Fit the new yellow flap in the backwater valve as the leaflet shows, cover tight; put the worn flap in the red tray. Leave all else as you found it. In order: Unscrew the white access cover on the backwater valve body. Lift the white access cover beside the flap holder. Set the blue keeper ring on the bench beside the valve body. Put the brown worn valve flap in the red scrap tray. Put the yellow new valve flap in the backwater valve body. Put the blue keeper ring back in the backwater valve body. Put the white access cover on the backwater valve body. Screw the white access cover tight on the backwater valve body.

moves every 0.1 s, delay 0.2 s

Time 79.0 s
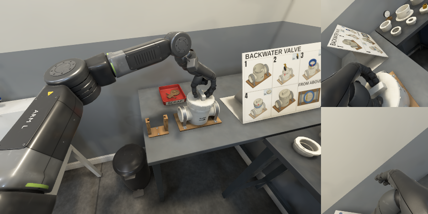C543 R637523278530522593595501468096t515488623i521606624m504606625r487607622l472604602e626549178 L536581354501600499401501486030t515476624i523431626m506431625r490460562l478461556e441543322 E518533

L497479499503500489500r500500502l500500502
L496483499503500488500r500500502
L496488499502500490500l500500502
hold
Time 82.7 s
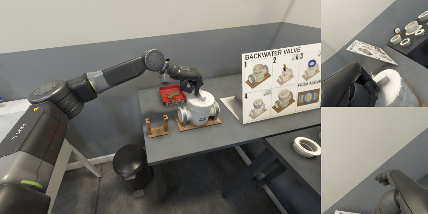C542 R638524278531522593595501468096t515488623i521606624m504606625r487607622l472604602e626548178 L532582359534594504407534488000t521456580i518454624m506456574r490459566l478462559e423556321 E518533

L524500490i499496502
L516499479i499496501
L506499473i499495502e494492499
L494499473e484492497
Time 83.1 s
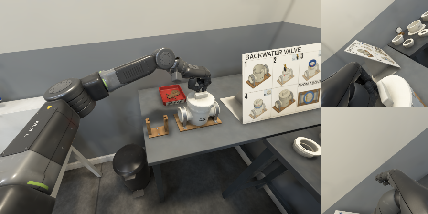C543 R638524278531522593595502468096t515488623i521606624m504606625r487607622l472604602e626548178 L540582358534594504407534488000t521456580i517454624m506456574r490459566l478462559e432556322 E518533

L483499479i499496501e476495495
L476500489
L473500500
L477500512
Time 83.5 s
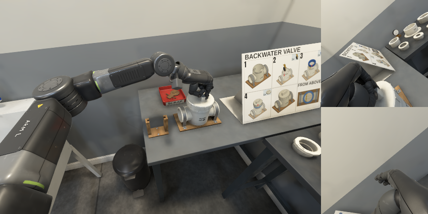C543 R637524278530522593595501468096t515488623i521606624m504606625r487607622l472604602e626548178 L538582350534594505407534488000t521456580i517450625m506456574r490459566l478462559e427553321 E518533

L483500521
L495500525i499500500
L506499526i499498501
L518499518i499497501
